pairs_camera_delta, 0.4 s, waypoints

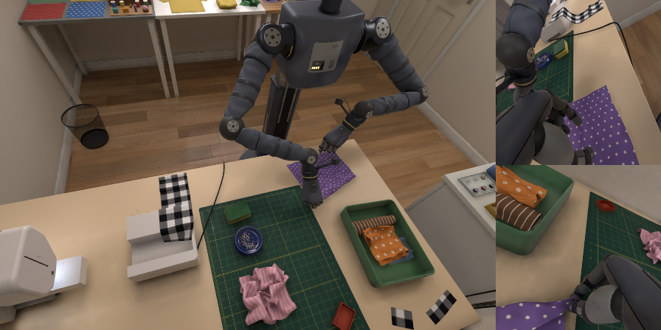R 280 164 1025, 13 56 82, 9 81 -58, 0, tips 12 40 125, 17 51 126, 6 45 63, -10 43 56, -22 42 51. L 346 -73 1092, -9 57 82, 81 -44 39, 21, tips 15 -22 124, 15 -72 126, 7 -44 74, -10 -40 66, -21 -39 60. Base. Camera 1677, 8 -58 -81

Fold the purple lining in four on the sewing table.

R: position x=+0 y=+0 z=+0 thumb thumb_x=+5 thumb_y=+27 thumb_z=-11 index index_x=+4 index_y=-24 index_z=-12 middle middle_x=+0 middle_y=-1 middle_z=+1 ring ring_x=+0 ring_y=+0 ring_z=+0 little little_x=+0 little_y=+0 little_z=+0 | L: position x=+40 y=-3 z=+1 rotation rx=+1.0 ry=-5.6 rz=-6.9 grip=+1 thumb thumb_x=+0 thumb_y=+0 thumb_z=+0 index index_x=+0 index_y=+0 index_z=+0 middle middle_x=+0 middle_y=+0 middle_z=+0 ring ring_x=+0 ring_y=+0 ring_z=+0 little little_x=+1 little_y=+0 little_z=-1 | base forward=+0 left=+0 turn_left=+0.0
